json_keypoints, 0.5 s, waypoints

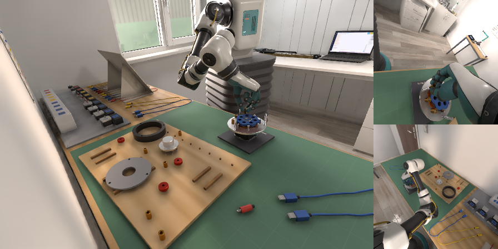R 464 -284 99, 0 0 -100, 36 93 0, 3, tips 15 38 124, 24 57 126, 6 55 125, -10 42 59, -22 40 53. Base. Camera 983 -661 387, -84 26 -48, 34 94 -9
{"arm": {"points": [464.4, -283.7, 219.0, 460.1, -294.3, 99.0, 468.3, -272.9, 99.0], "thumb": [14.9, 37.8, 124.1], "index": [24.2, 56.8, 125.6], "middle": [5.9, 54.8, 124.7], "ring": [-9.8, 41.6, 58.7], "little": [-21.6, 40.5, 53.2]}, "base": [0.0, 0.0, 0.000]}

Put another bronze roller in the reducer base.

{"arm": {"points": [464.2, -283.9, 213.5, 460.4, -293.2, 93.5, 467.7, -274.2, 93.5], "thumb": [15.8, 42.0, 123.0], "index": [22.5, 53.5, 124.7], "middle": [6.0, 55.0, 125.4], "ring": [-9.9, 41.0, 59.3], "little": [-21.3, 40.5, 53.1]}, "base": [-0.4, -0.2, 0.000]}
